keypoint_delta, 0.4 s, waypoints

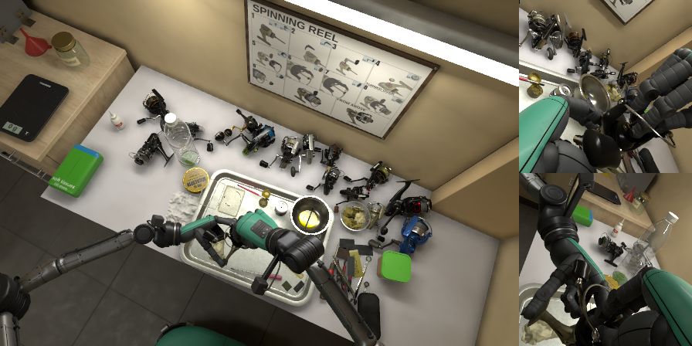R -38 834 151, -22 98 -1, -70 -15 69, 0, tips 16 46 123, 24 52 125, 5 47 123, -10 42 56, -22 42 51. L -67 875 139, 81 14 -58, -54 -22 -81, 84, tips 15 5 125, 23 -91 126, 5 -97 126, -10 -43 56, -22 -42 51. Base. Camera 1039, 0 93 36, 100 0 0

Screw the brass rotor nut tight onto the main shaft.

R499499500506501497500499503t499491501i500505500m501510502r500498507l501498506 L501499499507504512491498487t501460501i499521500m501520499r500500500l500500500
